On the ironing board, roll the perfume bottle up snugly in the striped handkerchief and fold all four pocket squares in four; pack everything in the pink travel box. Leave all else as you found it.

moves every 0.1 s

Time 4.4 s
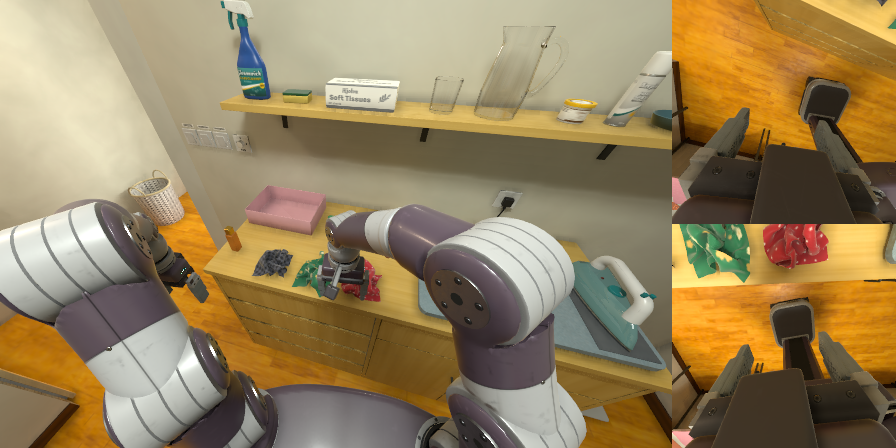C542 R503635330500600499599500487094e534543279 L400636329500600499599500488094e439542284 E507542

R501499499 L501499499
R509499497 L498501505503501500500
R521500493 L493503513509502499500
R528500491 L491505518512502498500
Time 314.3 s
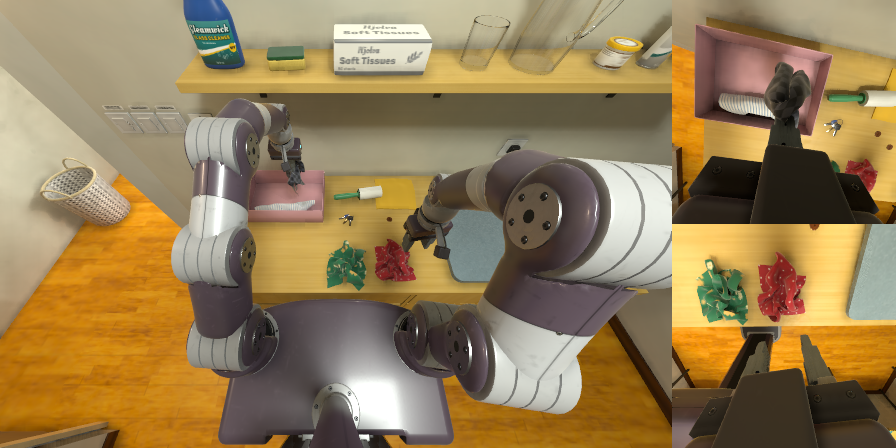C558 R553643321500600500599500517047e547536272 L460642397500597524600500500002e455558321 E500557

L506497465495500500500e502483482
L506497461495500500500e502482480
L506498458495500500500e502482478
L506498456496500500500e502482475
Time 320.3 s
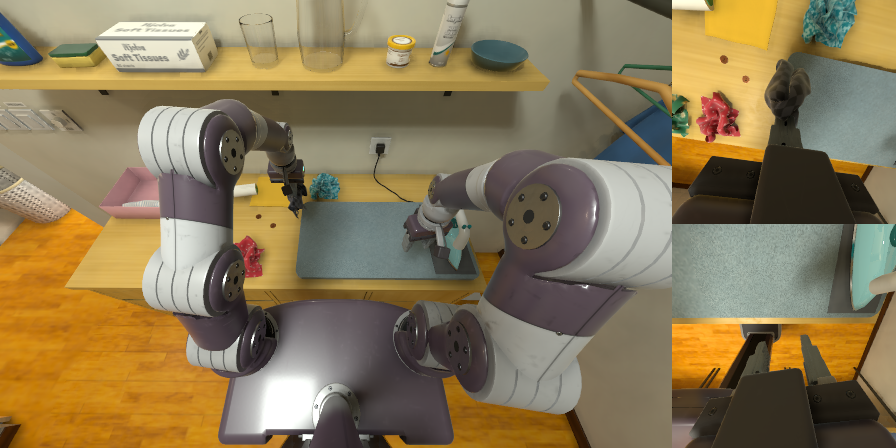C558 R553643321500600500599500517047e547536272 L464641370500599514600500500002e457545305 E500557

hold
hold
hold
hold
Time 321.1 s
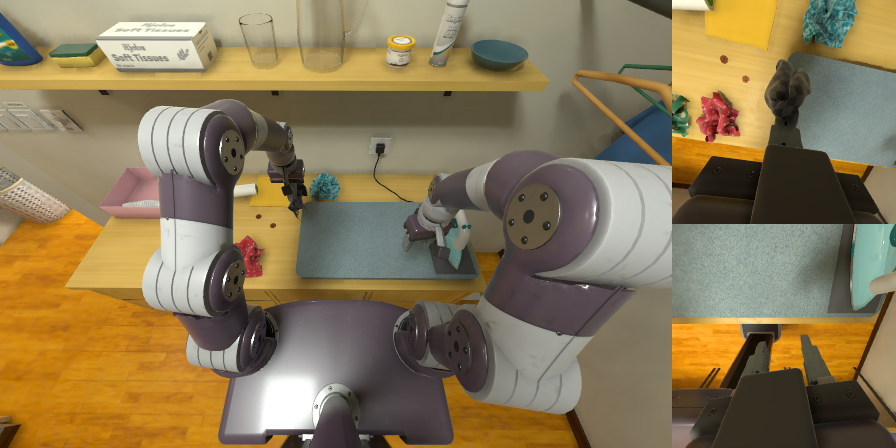C558 R553643321500600500599500517047e547536272 L464641370500599514600500500002e457545305 E500557

L542503478498500500500
L550503474497500500500
L548503475497500500500
L544506477497500499500
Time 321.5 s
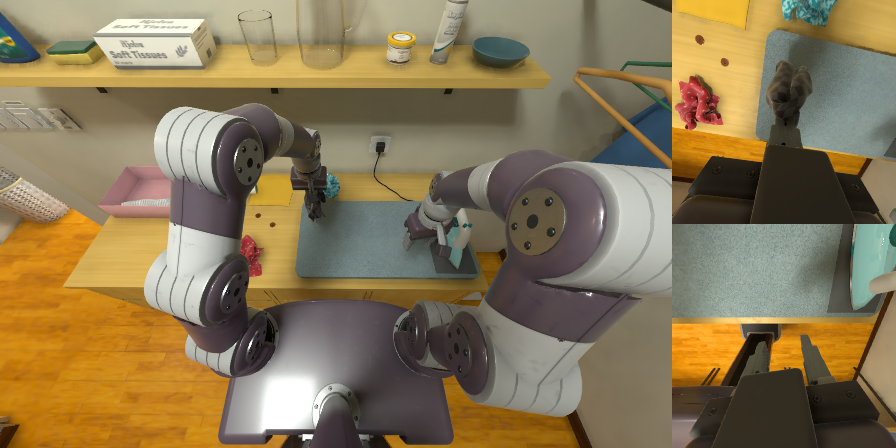C558 R553641322500600500599500517047e547536271 L483641361499599510600501500002e465544301 E500557

L540507479497500499500
L536508480497500499500
L533508480497500499500
L530508481497500499500
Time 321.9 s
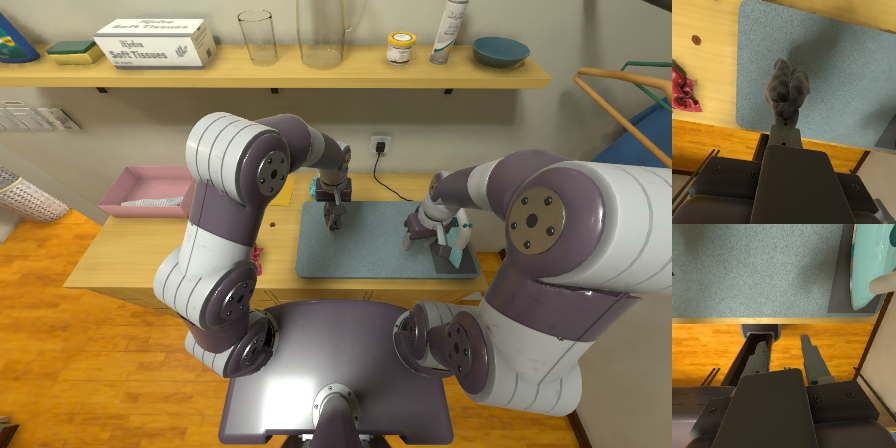C558 R553641321500600500599500517047e547536271 L499645352499600507600501500002e472546300 E500557

L525509483497501499500
L520510485497501499500
L515510486497500499500
L510510488
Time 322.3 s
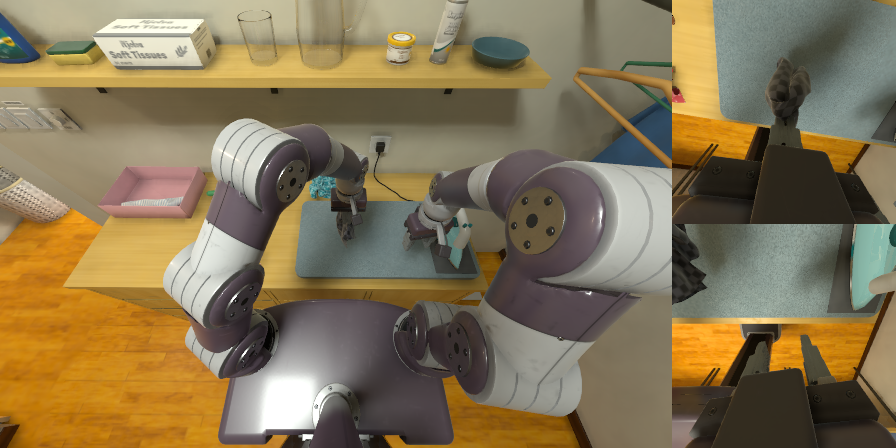C558 R553641322500600500599500517047e547536271 L508649346500600502600500499002e477548300 E500557

L506510489498500500500
L502510490498500500500
L500512491
L499514493
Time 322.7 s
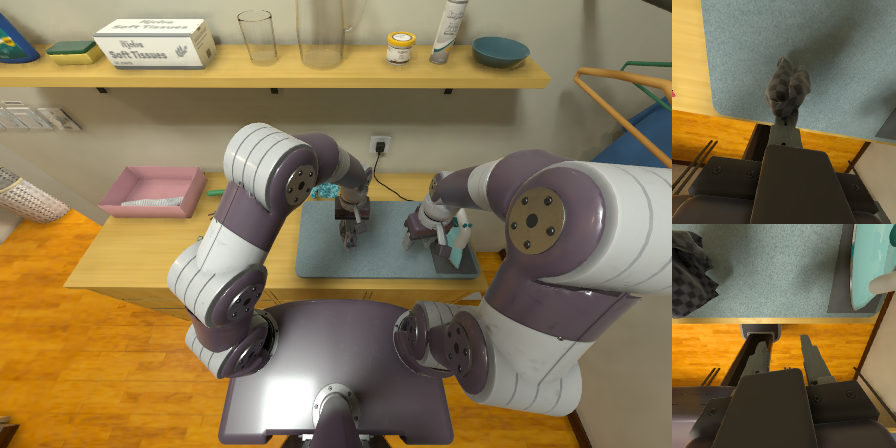C558 R553641322500600500599500517047e547536271 L510654342499600500600501500002e479550301 E500557

L499514495
L495515497
L489516498
L484517499
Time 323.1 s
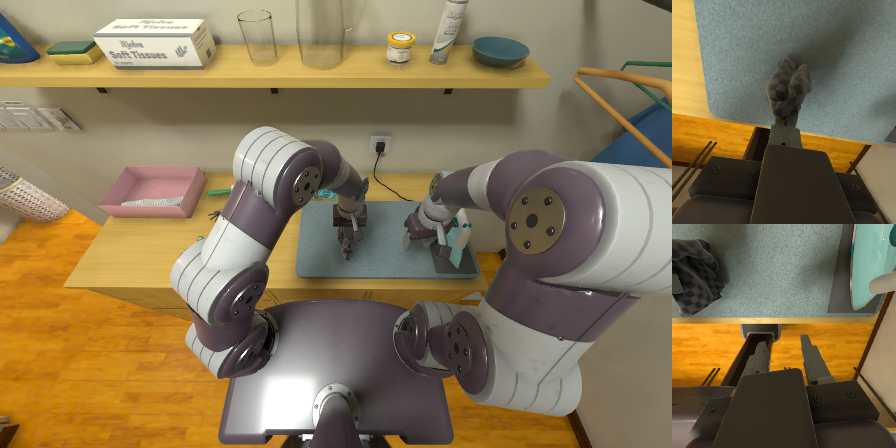C558 R553641322500600500599500517047e547536271 L508661341499600500600501499002e480552303 E500557

L481516499
L480516499
L480515499
L479515499
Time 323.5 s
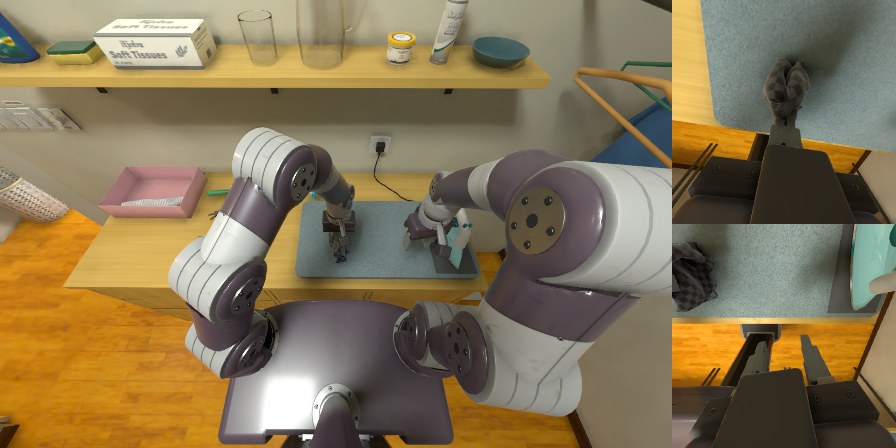C558 R553641322500600500599500517047e547536271 L500668341500600500600500499002e478554306 E500557

L479515499
L480514499
L480513500
L480513499
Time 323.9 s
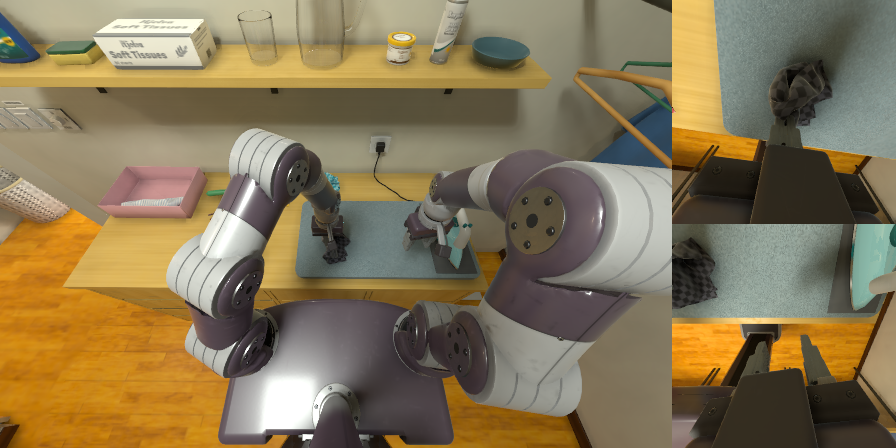C558 R553641322500600500599500517047e547536271 L491675341500600500600500499002e475557310 E500557

L481513499
L481511499
L482510499
L483510499
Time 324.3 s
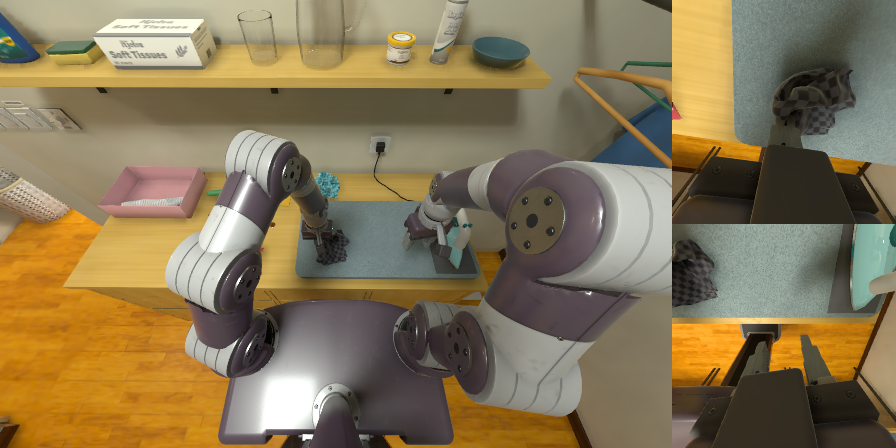C558 R553641322500600500599500517047e547536271 L483680341500600500600500499002e472560313 E500557

L485510499
L487509499
L489508499
L491508499
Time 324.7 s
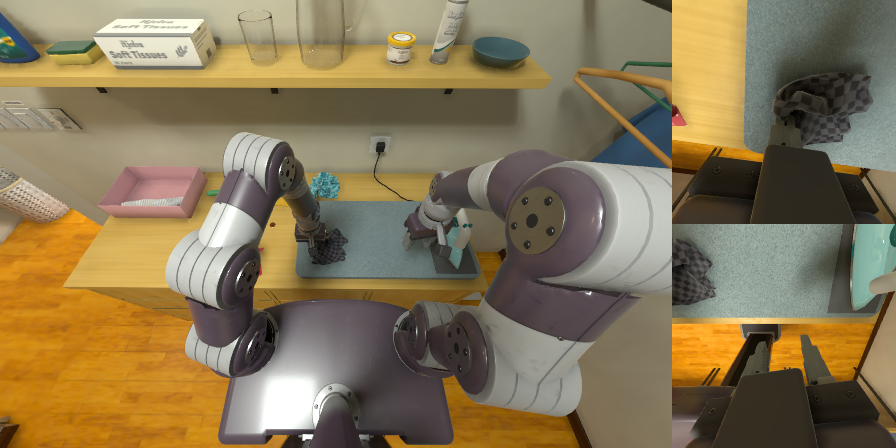C558 R553641322500600500599500517047e547536271 L478684341500600500600500499002e469562316 E500557

L491508499
L493507499
L494506499
hold
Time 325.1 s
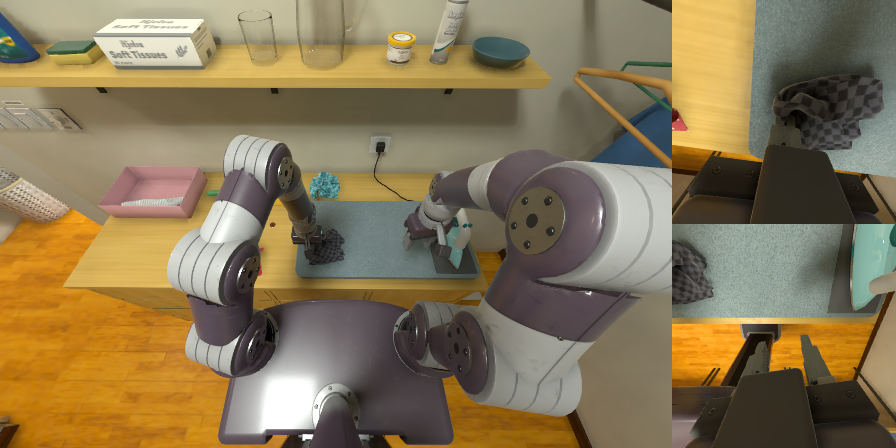C558 R553641322500600500599500517047e547536271 L475688341500600500600500499002e468565318 E500557

hold
hold
L498499499500500500518
L495499500
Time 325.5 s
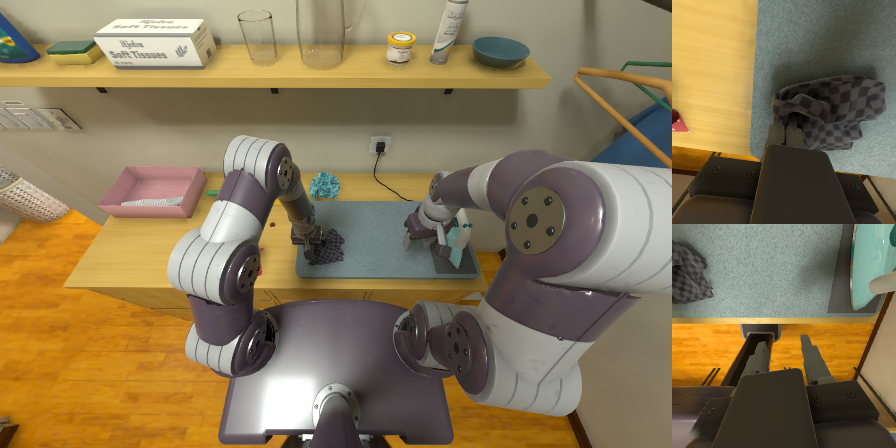C558 R553641322500600500599500517047e547536271 L474688341500600500600500499020e467565318 E500557

L494499500501500500500
L493499500501500500516
L493494499
L493488499500500500510
